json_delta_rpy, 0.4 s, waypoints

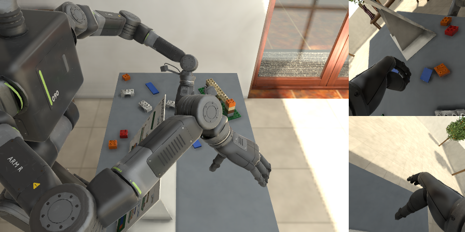R 567 -146 1095, 0 0 -100, 100 0 0, 96, tips 15 -12 123, 21 106 124, 4 106 125, -13 107 122, -28 104 102. L 366 321 824, -3 0 -100, 1 100 0, 0, tips 17 -50 117, 22 -57 123, 6 -55 121, -10 -43 56, -22 -42 51. Base. Camera 478 -599 1688, -11 72 -69, 99 15 0

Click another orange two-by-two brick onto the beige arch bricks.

{"right": {"position": {"x": 1.2, "y": -0.2, "z": -0.6}, "rotation": {"roll": 0.1, "pitch": 0.0, "yaw": 0.0}, "thumb": {"thumb_x": 0.0, "thumb_y": 0.1, "thumb_z": 0.0}}, "left": {"position": {"x": -2.5, "y": 0.0, "z": 3.0}, "rotation": {"roll": -0.1, "pitch": -1.3, "yaw": 0.0}, "grip": 0.18, "thumb": {"thumb_x": -1.3, "thumb_y": 20.5, "thumb_z": 6.6}, "index": {"index_x": 1.6, "index_y": -6.9, "index_z": 2.0}, "middle": {"middle_x": 1.2, "middle_y": -9.3, "middle_z": 4.5}, "ring": {"ring_x": 0.1, "ring_y": 2.6, "ring_z": 9.0}, "little": {"little_x": 0.7, "little_y": 2.6, "little_z": 8.1}}, "base": {"forward": -0.2, "left": -0.1, "turn_left": 0.0}}
